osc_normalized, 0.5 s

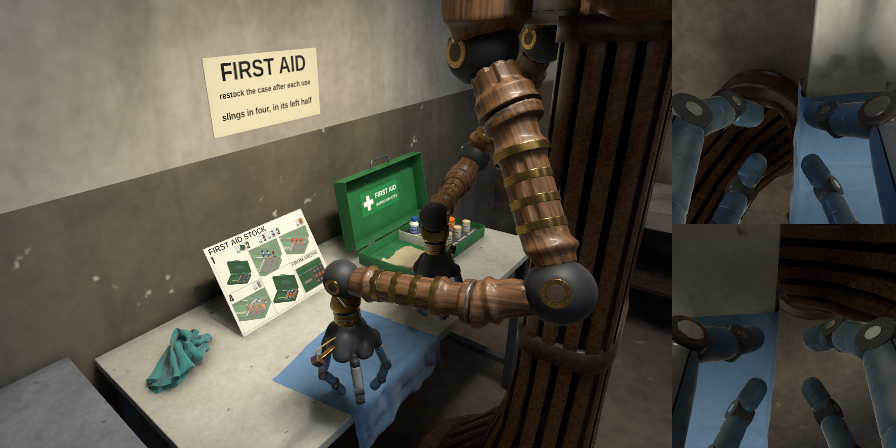R 224 59 911, -9 4 -99, -69 72 9, 55, tips 0 -37 179, 37 0 179, 0 38 179, -38 0 179. L 248 445 909, -9 -2 -100, 75 65 -8, 55, tips 0 37 179, 38 0 179, 0 -37 179, -38 0 178. Base. Camera -231 1122 1678, 56 -73 -40, -81 -59 -5

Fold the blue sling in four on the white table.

[0.400, -0.090, -0.111, -0.132, -0.125, 0.079, 0.44, 0.000, 0.000, 0.000, 0.000, 0.000, 0.000, 0.000, 0.000, 0.000, 0.000, 0.000, 0.000, 0.276, 0.063, -0.141, 0.119, -0.139, 0.146, 0.44, 0.000, 0.000, 0.000, 0.000, 0.000, 0.000, 0.000, 0.000, 0.000, 0.000, 0.000, 0.000, 0.000, 0.000, 0.000]
